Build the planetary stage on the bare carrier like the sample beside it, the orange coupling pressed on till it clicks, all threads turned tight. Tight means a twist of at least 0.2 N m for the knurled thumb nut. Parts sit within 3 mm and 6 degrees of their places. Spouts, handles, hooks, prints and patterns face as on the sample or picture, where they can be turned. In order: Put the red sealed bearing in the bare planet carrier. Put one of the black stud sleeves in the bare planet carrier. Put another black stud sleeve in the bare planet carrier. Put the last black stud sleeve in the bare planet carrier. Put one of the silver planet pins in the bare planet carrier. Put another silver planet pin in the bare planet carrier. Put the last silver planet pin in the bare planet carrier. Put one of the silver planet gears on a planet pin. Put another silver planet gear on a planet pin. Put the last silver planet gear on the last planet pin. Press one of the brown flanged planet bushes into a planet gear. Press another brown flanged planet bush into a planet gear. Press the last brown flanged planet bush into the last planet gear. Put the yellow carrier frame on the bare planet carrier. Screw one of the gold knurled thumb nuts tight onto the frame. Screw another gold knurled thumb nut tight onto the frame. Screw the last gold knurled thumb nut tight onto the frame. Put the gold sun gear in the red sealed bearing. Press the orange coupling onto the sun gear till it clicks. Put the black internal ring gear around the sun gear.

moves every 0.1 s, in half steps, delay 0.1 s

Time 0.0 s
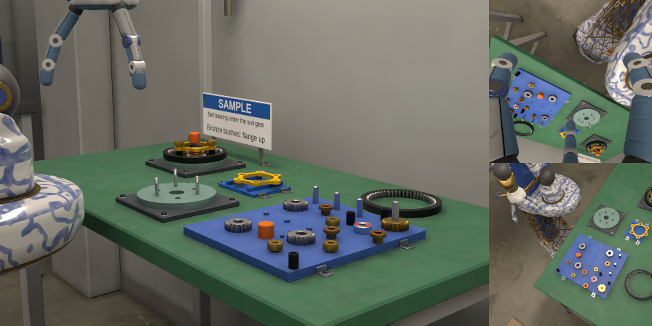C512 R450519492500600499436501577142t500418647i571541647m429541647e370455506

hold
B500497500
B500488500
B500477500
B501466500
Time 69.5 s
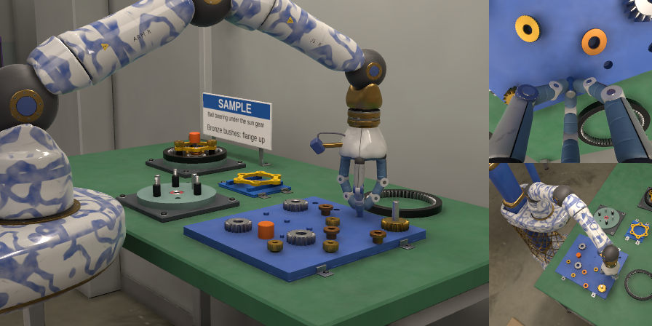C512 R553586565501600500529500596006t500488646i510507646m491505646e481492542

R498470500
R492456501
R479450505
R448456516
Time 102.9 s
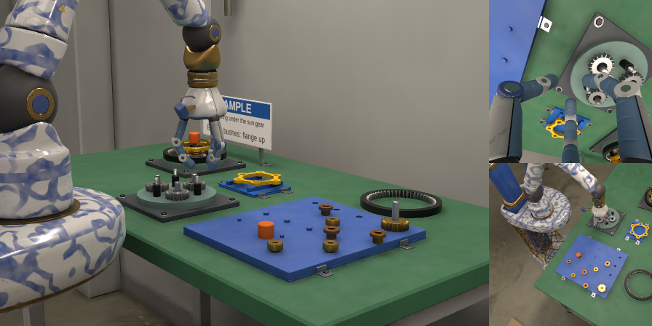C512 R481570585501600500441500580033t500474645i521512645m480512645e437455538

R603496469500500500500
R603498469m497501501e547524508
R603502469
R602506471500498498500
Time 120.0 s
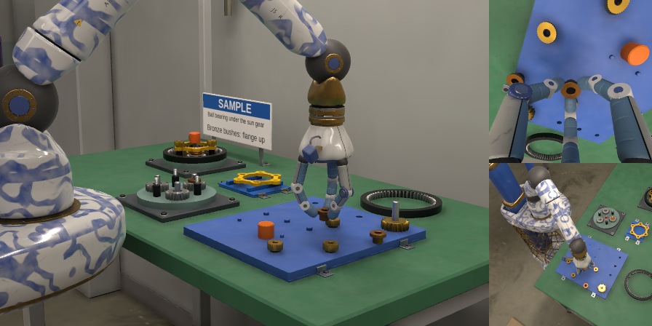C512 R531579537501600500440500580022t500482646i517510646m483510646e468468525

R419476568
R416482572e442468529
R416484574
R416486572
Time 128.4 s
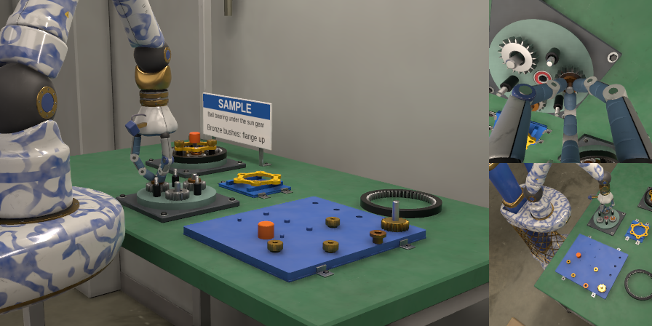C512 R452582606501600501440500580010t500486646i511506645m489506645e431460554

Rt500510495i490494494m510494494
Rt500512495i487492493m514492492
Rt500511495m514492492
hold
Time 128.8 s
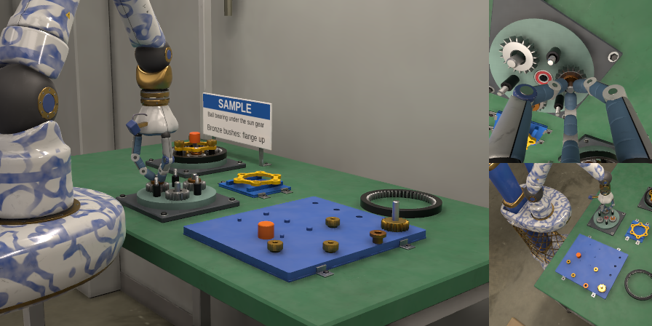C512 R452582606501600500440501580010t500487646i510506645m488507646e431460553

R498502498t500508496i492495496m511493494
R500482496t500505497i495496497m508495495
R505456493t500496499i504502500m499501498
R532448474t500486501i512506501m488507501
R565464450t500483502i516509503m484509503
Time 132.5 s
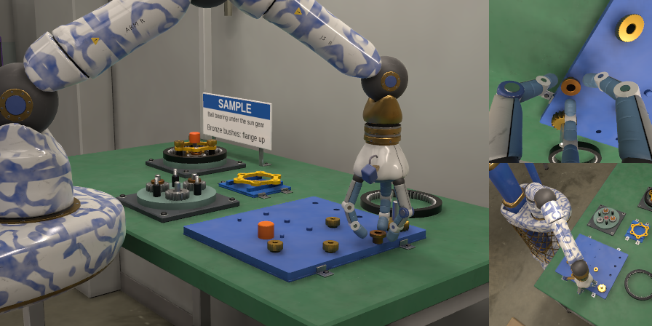C512 R554588528501600499440501580040t500472646i524514647m476514647e483485522

hold
hold
Rt500503500i497499500m503499500
Rt500505500i496497500m504498500
Ri496497500m504498500
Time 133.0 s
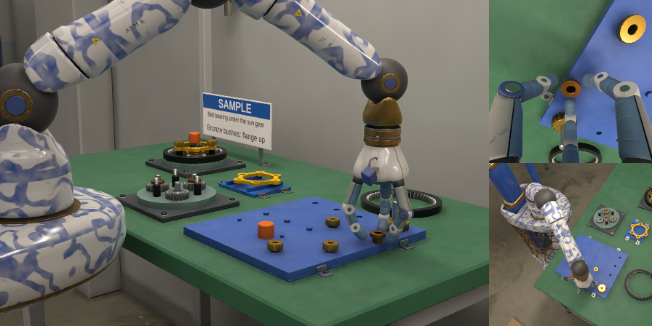C512 R554588528501600499440501580037t500473646i523513647m477513647e483485522

Rt500505500i495497500m504497500
Rt500505500i495498500m504497500
Rt500505500i495498500m504497500
Rt500499500i499500500m505498500
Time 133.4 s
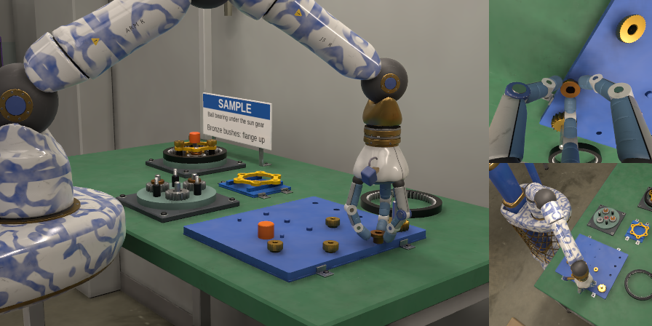C512 R554588528501600499440501580026t500479647i518510647m481510647e483485522

Rt500504498i494496497m506497497
Rt500509495i488492493m512494493
Rt500514494i483490490m516491491
R500496500
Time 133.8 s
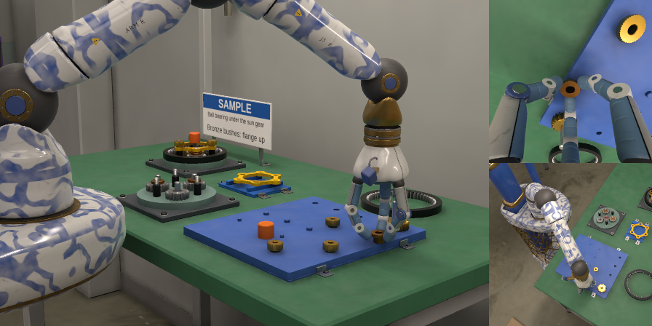C512 R554588528501600499440501580023t500480646i517509646m483509646e483485522

R500480500
R496462503
R474454517m515492492
R449454534
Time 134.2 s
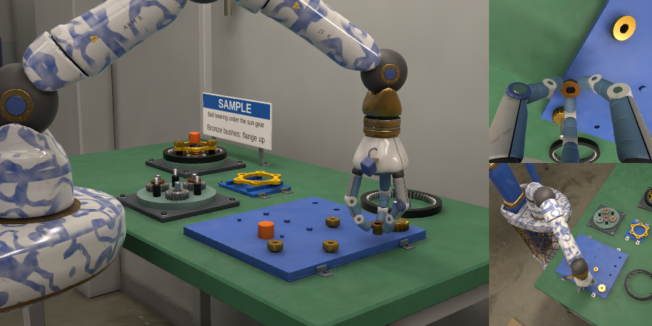C512 R552582529501600499440501580022t500481646i517509646m483509646e480480522

R427462549502498500500
R416470558
R412478561
R409482563
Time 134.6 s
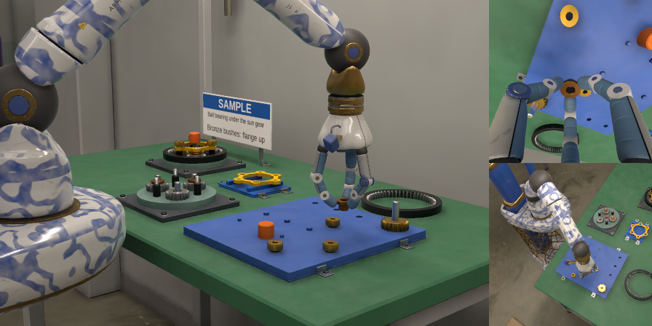C512 R538576539501600500439501579022t500481646i517509646m483509646e471471525

R407486563
R407488563
R407488563
R410490561
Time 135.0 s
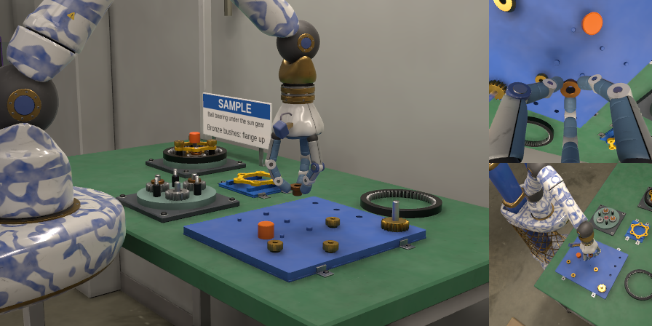C512 R519573552502600500439501579022t500481646i517509646m483509646e459462529

R410492561e445476521
R410492561
R407494563
R408496561
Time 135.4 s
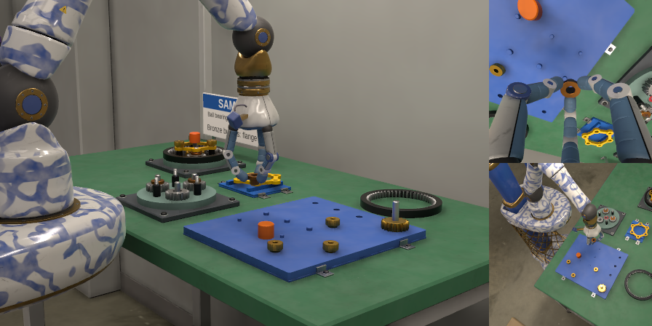C512 R498571566501600500439501579022t500481646i517509646m483509646e445456533

R409498563
R409498563
R409500563
R412504559
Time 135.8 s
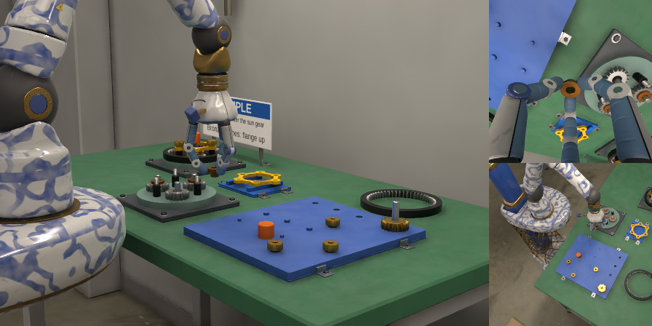C512 R481571578501600500439501579022t500481646i517509646m483509646e438454535

R425508551
R440510541
R458512529
R471514519
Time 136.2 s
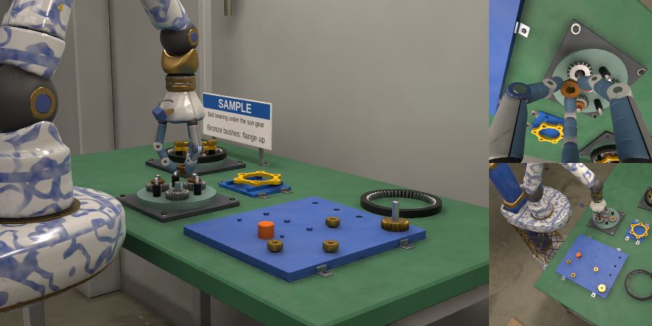C512 R466573589501600500439500579022t500481646i517509646m483509646e433454539

R485510510
hold
hold
hold
R502500500
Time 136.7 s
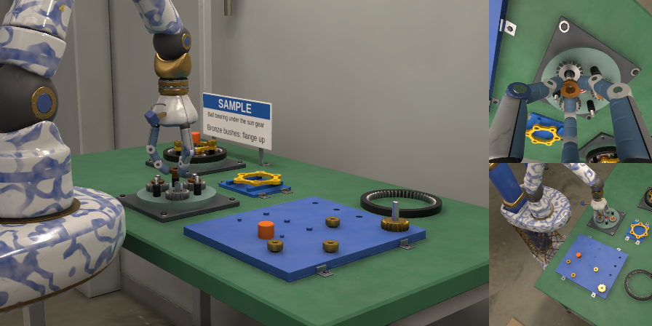C512 R464575590501600501439500579022t500481646i517509646m483509646e433454541

R502502500498500502500
R502506500
R500510500498500500500
R500512500
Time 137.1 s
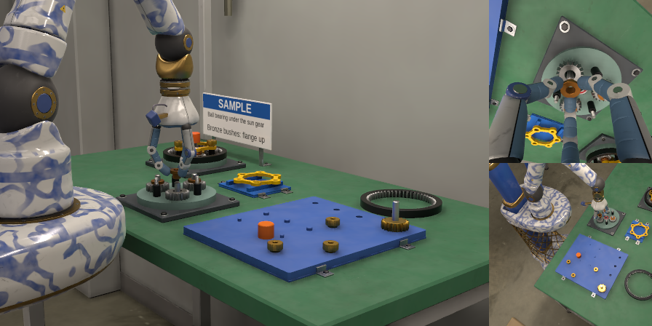C512 R464576590500600500439501579022t500481646i517509646m483509646e434455542

R500512500
R500512500
R500510500
R500510500
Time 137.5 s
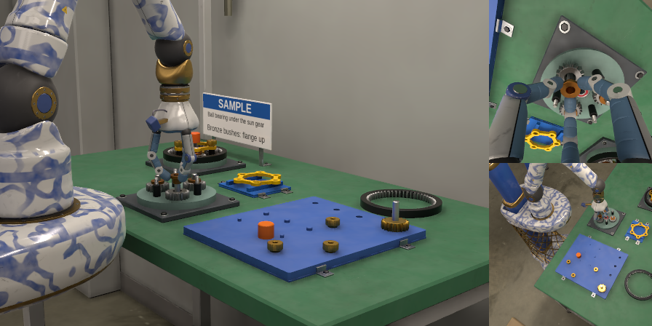C512 R464578590501600499439501579022t500481646i517509646m483509646e434456543

R500512500
R500512500
R500510500
R500510500
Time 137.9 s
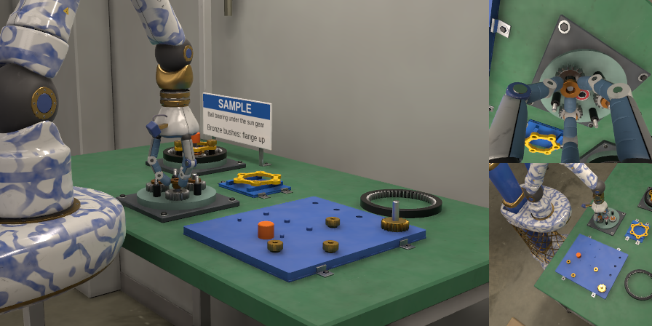C512 R464581590501600499439501579022t500481646i517509646m483509646e435457545

R500512500i484489491
R500512500
R500512498
R500514498
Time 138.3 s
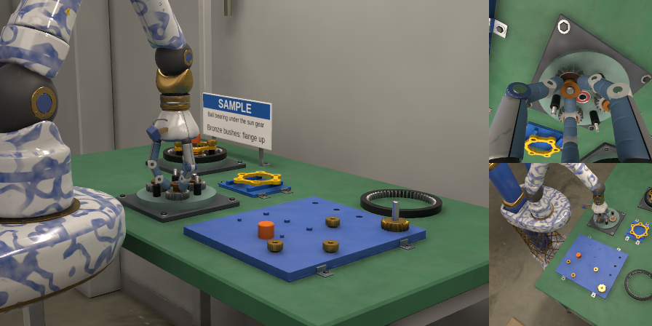C512 R464582590501600499439501579022t500481646i517509646m484509645e436457546

R500518500i484491491m514493493
R500500500
hold
Ri483491492m515492492
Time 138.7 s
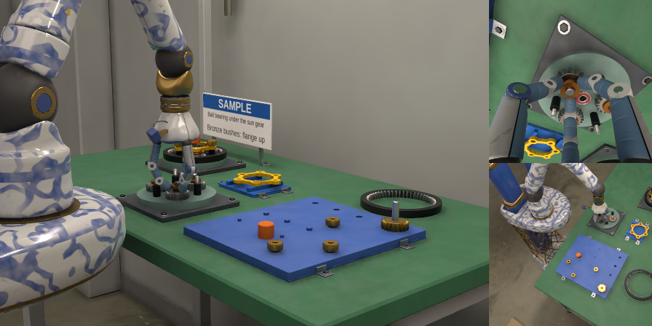C512 R464583590500600499439501579022t500481646i517509646m484509646e437458546

hold
hold
hold
R498498500t500510496i486492493m513493494
R498496500t500504498i494497497m506497497
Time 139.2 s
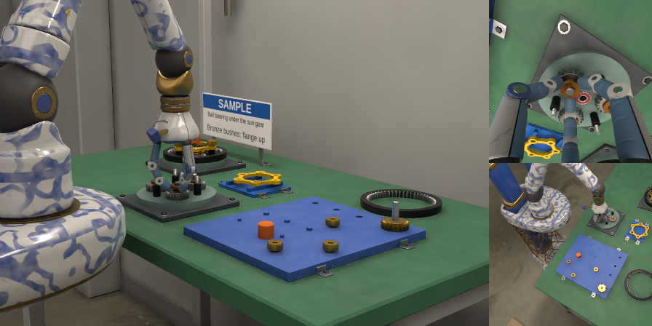C512 R464583590501600499439501579022t500480646i517509646m484509646e436458546

R500492500t500499500i501500500m499500500
R500488500m499501500
R500484500t500499500i501501500m499501500
R500484500t500498500i501501500m499501500
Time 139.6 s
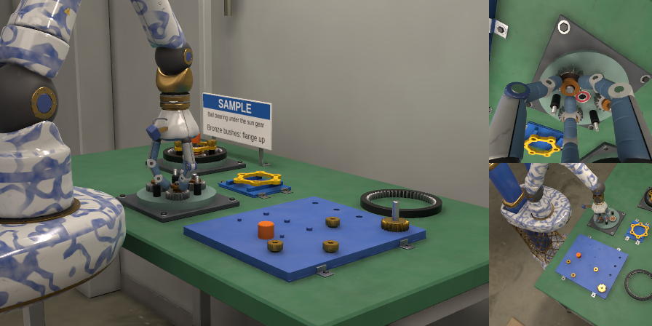C512 R464581590501600499439501579026t500479646i518510646m482510646e436457545

R500490500t500497500i503502500m497502500
R500496500t500497500i503502500m497502500
hold
Rm498501500
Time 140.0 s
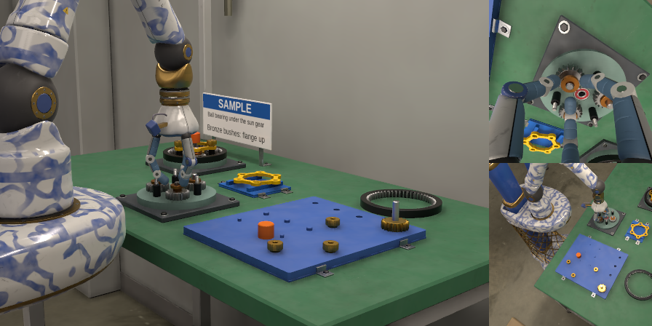C512 R464580590501600499439501579032t500475646i521512646m479512646e435456544

Rt500503500i497499500m501499500
Rt500508500i492496500m507496500
Rt500501500i498499500m501499500
Rt500505498i493496497m507496497
Rt500504500i497498500m502499500
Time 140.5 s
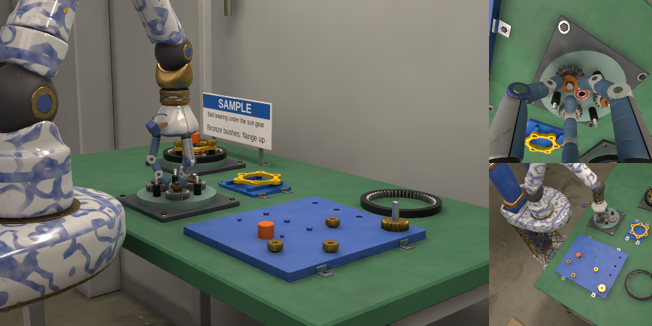C512 R464580590501600499439501579024t500480646i517510647m482510646e435456544

Rt500504501m502499501
Rt500503501i498499501m501500502
Rm503499501
Rt500505498i494497498m505497498
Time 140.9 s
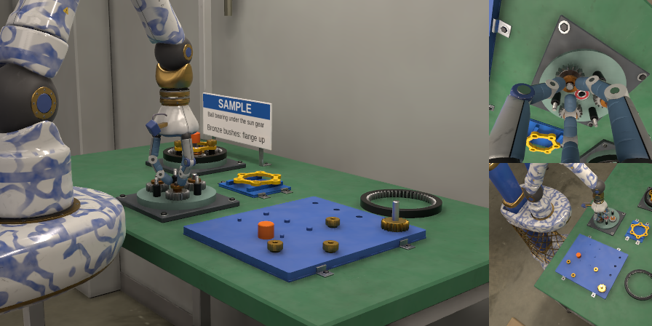C512 R464580590501600499439501579016t500484647i513507646m485509647e435456544

Rt500501500i499500500m502499500
hold
R500504500i502501501
R500508500
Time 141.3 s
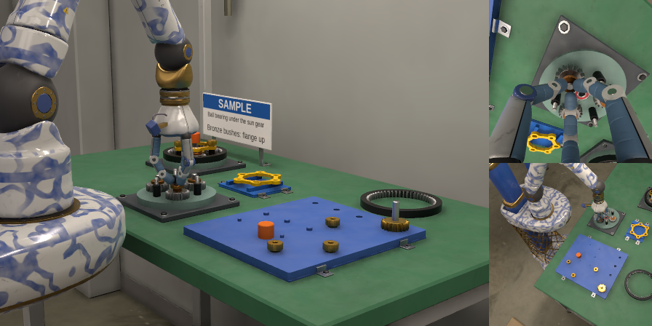C512 R464580590501600499439501579011t500486646i511507646m488507646e435456544

R500510500
R500512500i502501501
R500514500
R500516500
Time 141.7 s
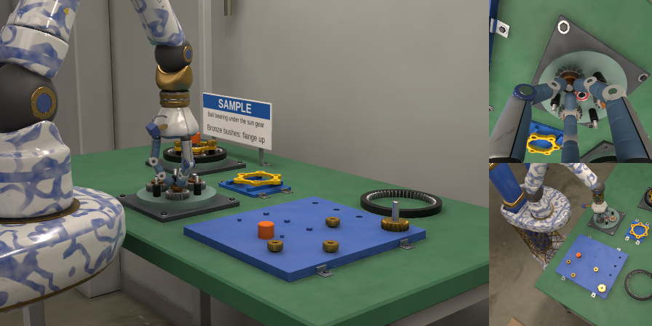C512 R464581590501600499439501579012t500486647i511506646m487507647e436457545

R500516500
R500516498i503502502
R500520498i503502503m501500500
R500524500
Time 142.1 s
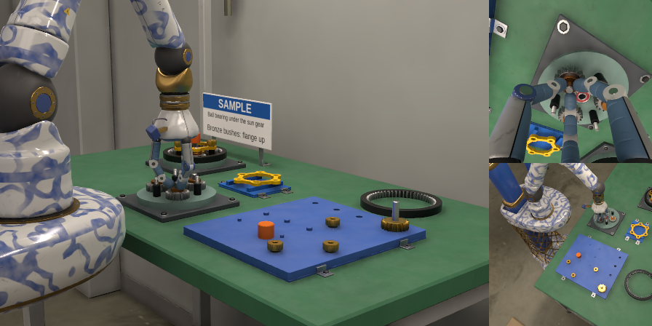C512 R464582590501600500439501579012t500486646i511507645m487508647e436457546

R500528500m501499500
R500532498i504503504
R502502500
Rt500500501
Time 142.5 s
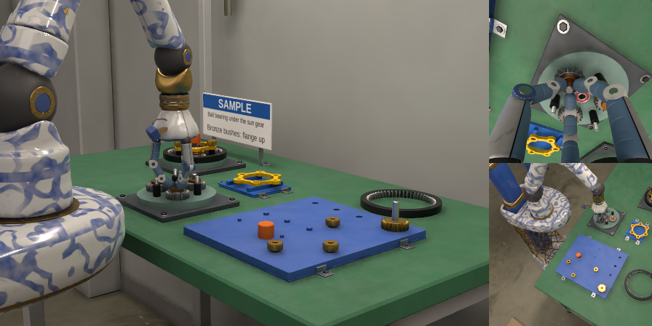C512 R464582590501600500439501579012t500485646i511506645m487507646e436457546

Ri505503504
hold
hold
Rt500500499i505503503
R500494500t500496499i509506503m496502500
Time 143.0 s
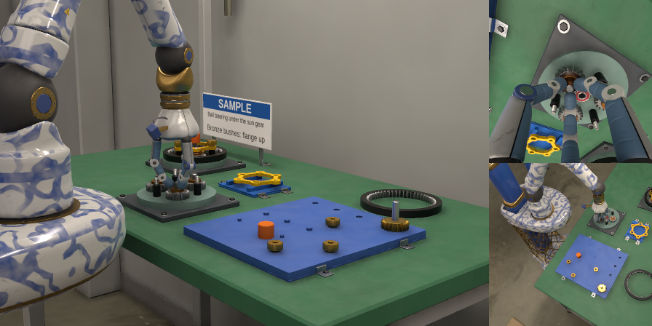C512 R464581590500600499439501579012t500485647i512507647m488507647e436457545

R500468500t500490499i515509502m491505500
R514452516500494500500t500486500i517510500m487508500
R543456544500480500500t500484500i513507498m485509500
R568474567500468500500t500483500i512506498m484509500
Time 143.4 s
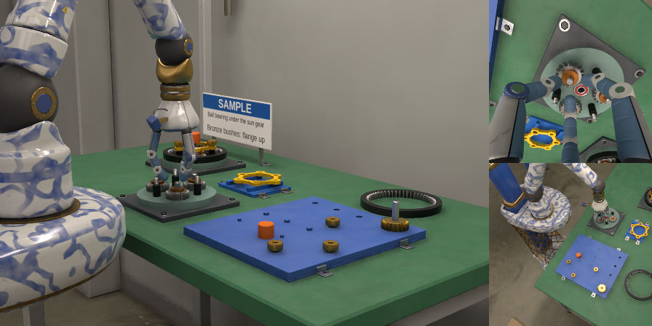C512 R466575592501600499437501577039t500473646i527516648m478512647e436456543

R577490578500464500500t500483500i512507498m484509500
R577498578500464500500t500483500i514508499m484510500
R579506580502462500500t500483500i515509500m484510500
R577510580502462498500t500486500i513507500m487508500
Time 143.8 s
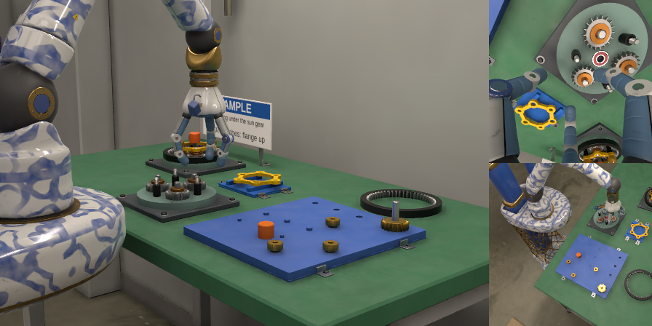C512 R480572606500600499421501561074t500454647i539523647m461522647e444463550

R577514578502464498500
R575518578502464498500
R577526578502462498500
R568532571502462498500
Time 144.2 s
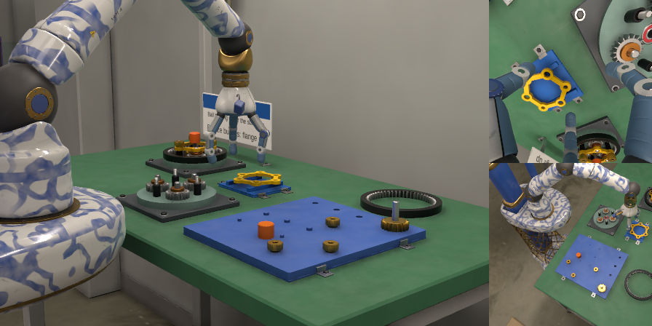C512 R496575622500600499408501539102t500441647i551529647m449530647e456478561

R552540553502464498500
R530534532502470498500
R514520514502484498500
hold
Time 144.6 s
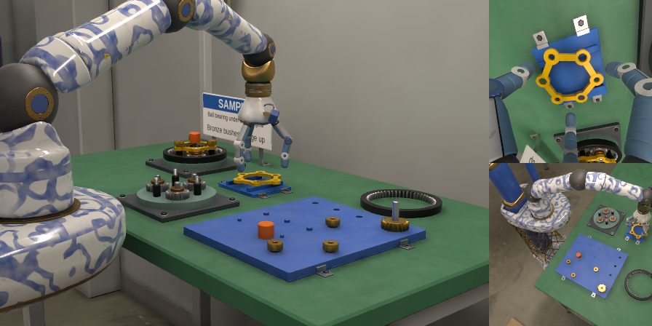C512 R507582633501600499401501514103t500440647i552529647m449530647e463497569

hold
hold
R496516503
R493532505
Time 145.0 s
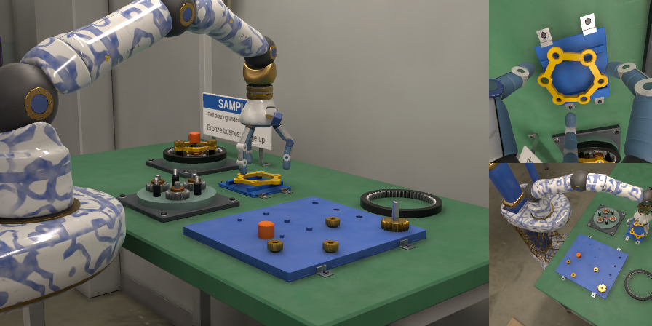C512 R507583634501600499401501512103t500440647i552529647m449530647e464497569

R496538503500502500500
R498530500
R500516500502502500500
R500504500
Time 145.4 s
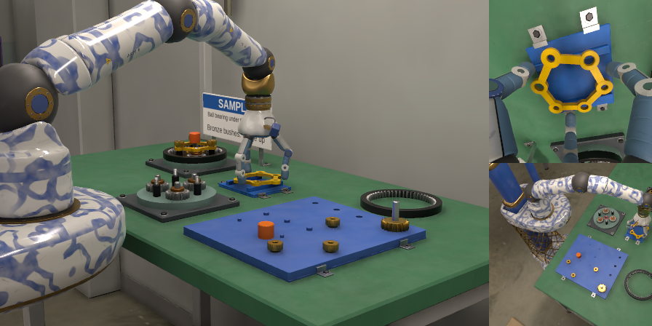C512 R506589635501600499401501513103t500440647i552529647m449530647e464500570

hold
hold
Rt500506500i497499500m502499500
Rt500508500i496498500m504498500
Rt500507500i496498500
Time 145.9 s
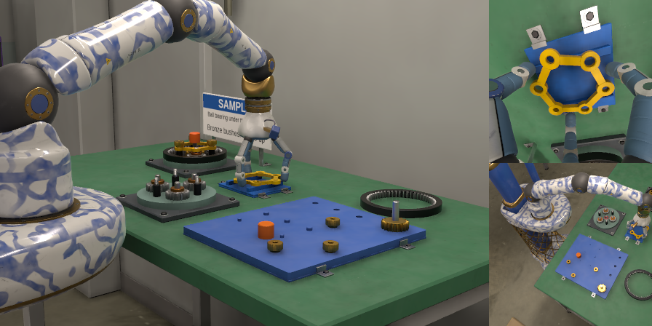C512 R506590635501600500401501514098t500443646i550529647m450529647e464500570

Rt500503500i496498500m504498500
Ri496498500m504497500
Rt500501500i496498500m504497500
Rt500503500i496497500m504497500
Rt500504500i500500501m504498500
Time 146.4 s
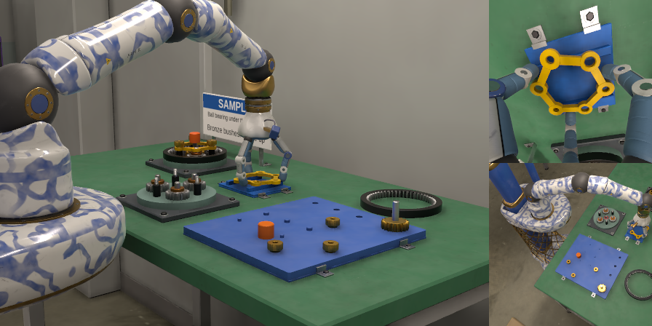C512 R506590635501600500401501514090t500446646i546526647m455526647e464500570

Rt500505500i500501500m500501500
Rt500501500i500501500
Rt500504500i493496499m506497499
Rt500509500i488493499m512493499
R498498500t500513499i484491498m516491498
R498488500
R494474497t500513499i486493498m514493498
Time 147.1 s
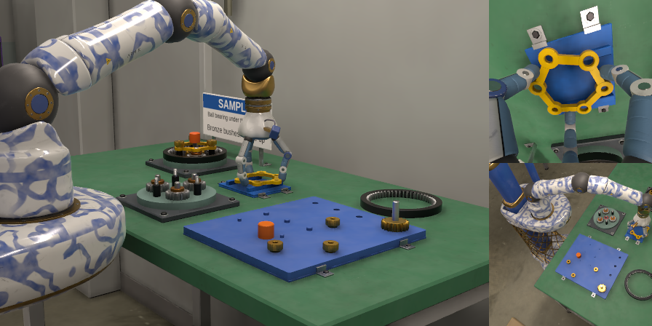C512 R506590635501600500401501514086t500447647i544525647m457524647e464500570

R483462488500496500500
R471458476500492500500
R452456462500490500500e472420470
R434458449498490502500e462410463
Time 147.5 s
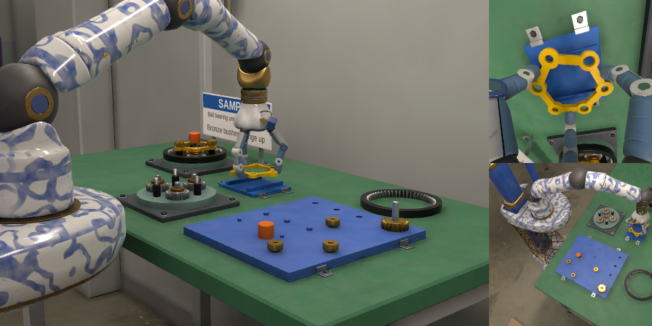C512 R503583632501600500401501511085t500448647i544525647m457525647e462492567

R423466442498490502500e459412457
R421474440498488502500e457422454
R421480438500488500500
R419482437500488500500
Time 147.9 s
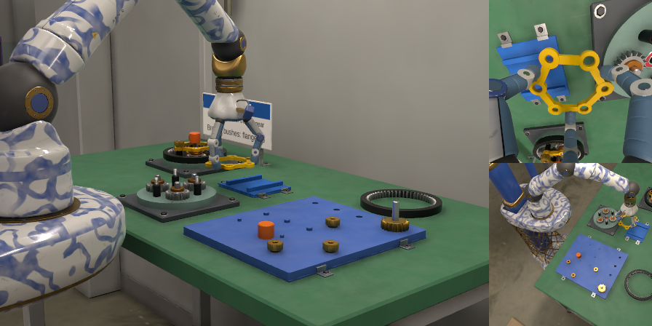C512 R487576620501600500400501502085t500448647i544525647m457525647e451471556

R419486437498490502500
R423492440498490502500
R434496449498490502500
R445498459498488502500
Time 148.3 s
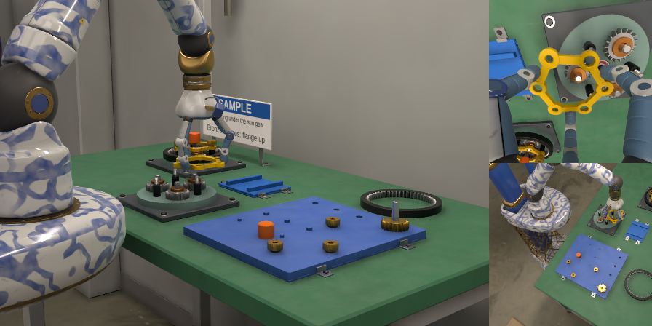C512 R472574609501600501400501496085t500448647i544525647m457525647e445462549

R461504471498488502500
R472508480498490502500
R485504490
hold
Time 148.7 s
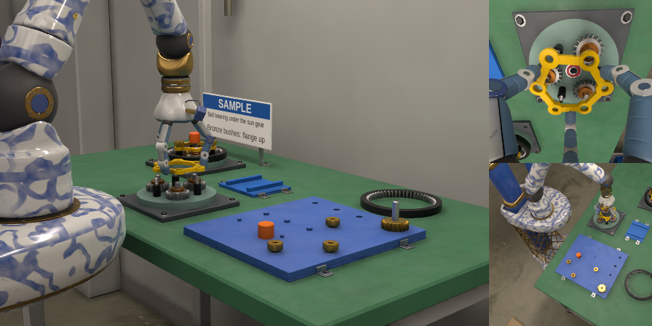C512 R463575602501600500401501488085t500448647i544525647m457525647e441459545

hold
hold
R500500498500498500500
R500504498500498498500
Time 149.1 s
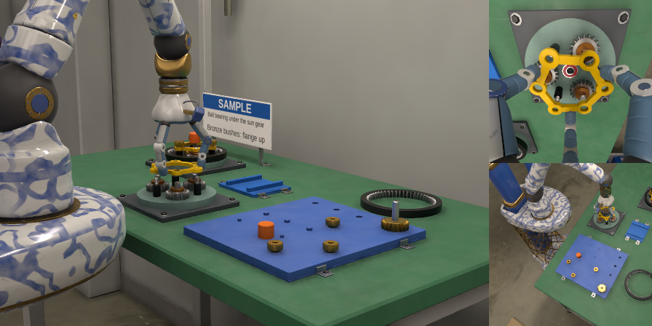C512 R462575602500600500401500487085t500448647i544525647m457525647e441459545

R500506498500498498500
R498508498
R500508498
R500508500i486492498m514491498
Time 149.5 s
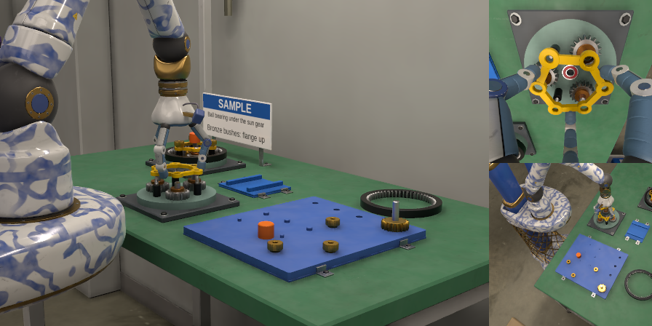C512 R462577601501600500401501486085t500448647i544525647m457525647e441459545

R500508502
R500508500
R500510500
R500510498
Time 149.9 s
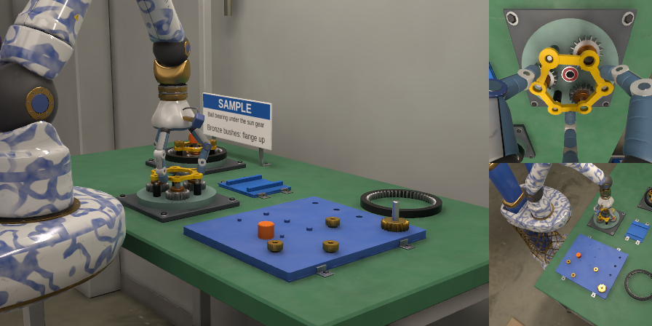C512 R462579601501600500401501486085t500448647i544525647m457524647e442460547

R500510500
R500510500
R500508500
R500508500
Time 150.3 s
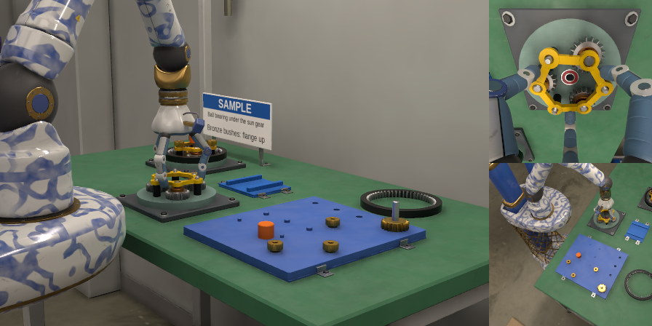C512 R462582601501600500401501486085t500448647i544525647m457524647e442461548

R500508500
R500498500
R500498500
hold
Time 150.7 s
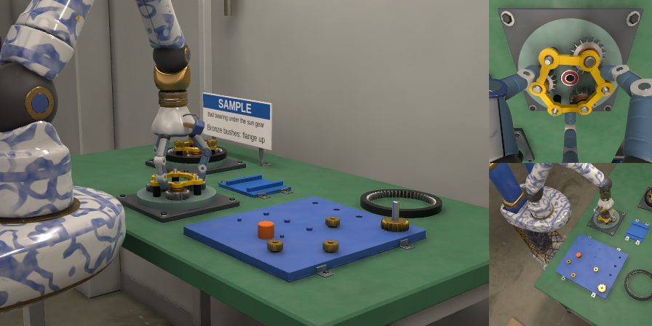C512 R462582601501600500401501486085t500448647i544525647m457524647e443461548

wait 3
R500498500t500510499i488492499m512493499
Rt500505500i494496500m506497500
R500494500t500499500i500501500m499500500
R500488500i501501500m499500500
R500476500t500498500i501501500m499501500
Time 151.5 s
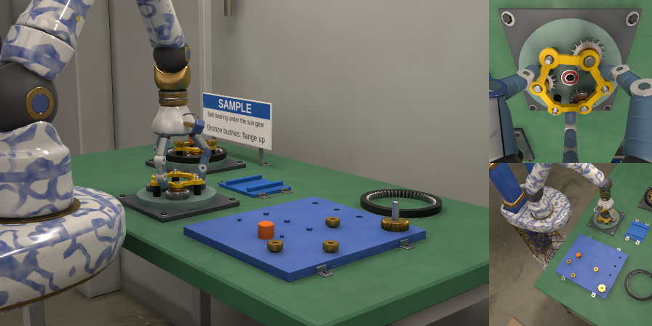C512 R462581601501600500401501486088t500447647i545526647m456525647e442460547

R500468500t500498500i502501500m499501500
R500478500t500494500i505503500m494504500
R500492500t500496500
hold
